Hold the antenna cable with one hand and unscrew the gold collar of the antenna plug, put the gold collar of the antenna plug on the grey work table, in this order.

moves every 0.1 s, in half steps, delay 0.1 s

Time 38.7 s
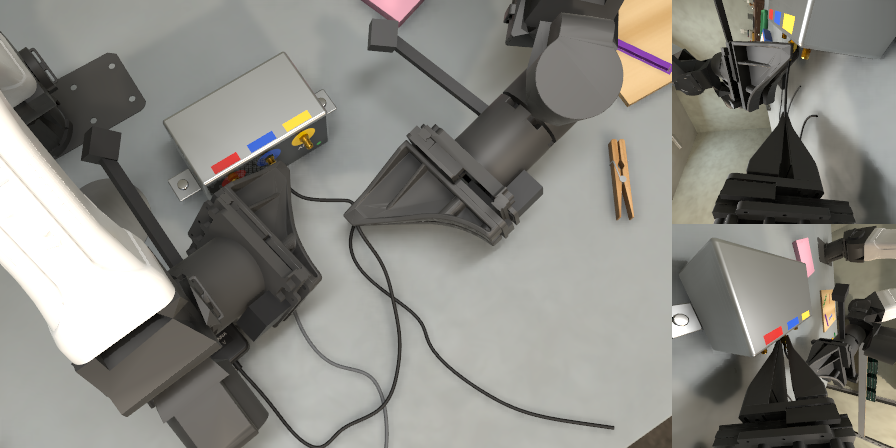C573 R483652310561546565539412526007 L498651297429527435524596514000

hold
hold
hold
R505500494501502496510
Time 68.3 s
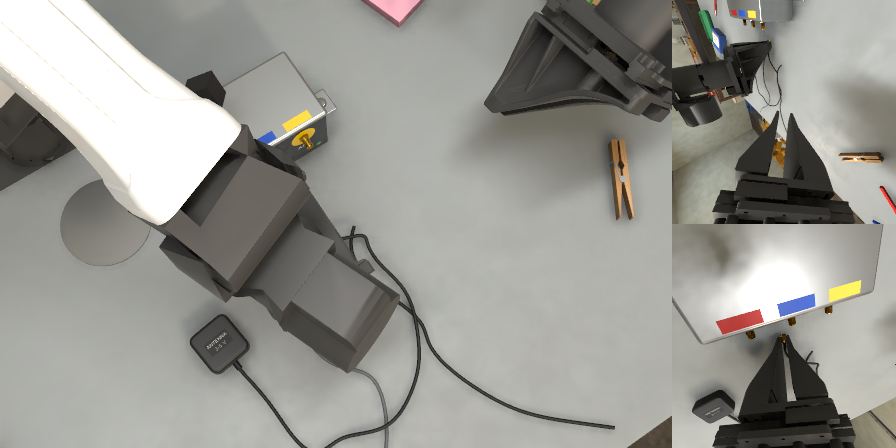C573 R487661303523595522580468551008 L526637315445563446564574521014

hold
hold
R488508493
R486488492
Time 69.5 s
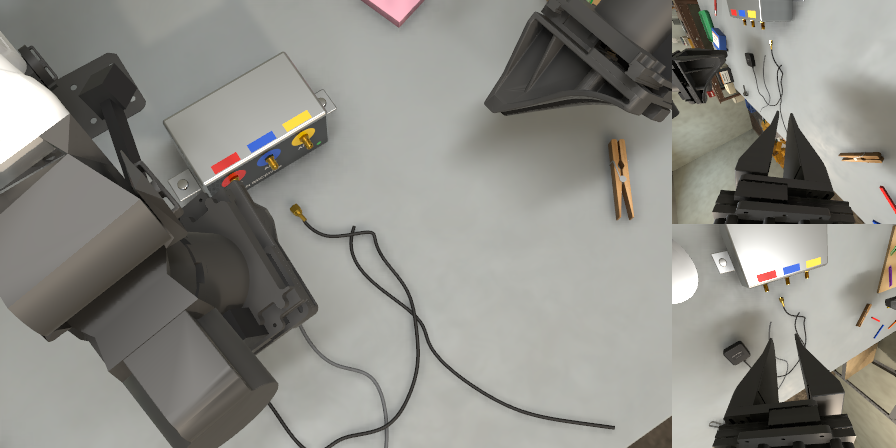C573 R479637291541589521575454547028 L526637315445563446564574521014

R473472466501504483500
hold
R495490491
hold
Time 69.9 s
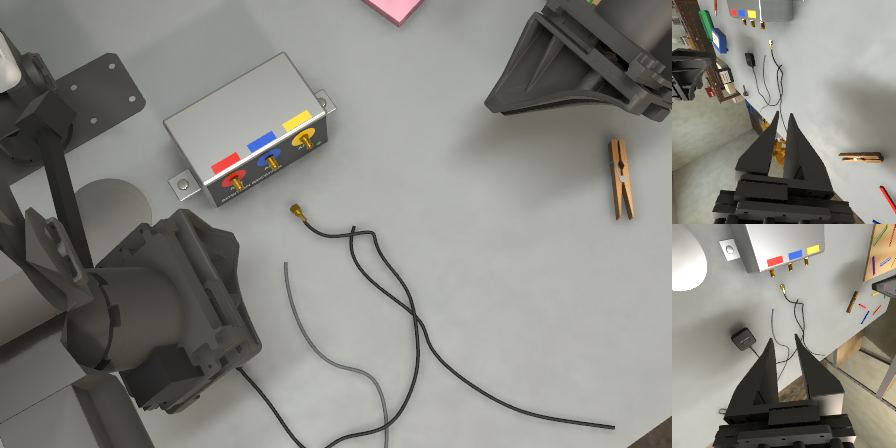C573 R474634286548585521572448545028 L526637315445563446564574521014

hold
hold
hold
hold
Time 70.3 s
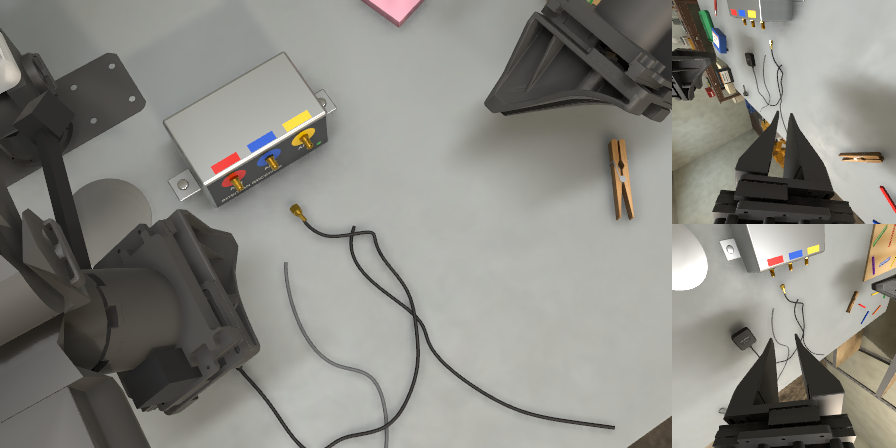C573 R474634286548585521572448545028 L526637315445563446564574521014

hold
hold
hold
hold
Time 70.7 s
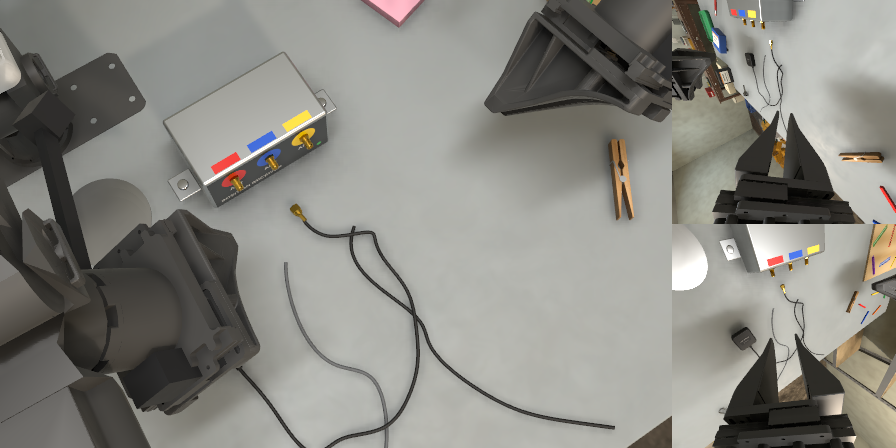C573 R474634286548585521572448545028 L526637315445563446564574521014

done
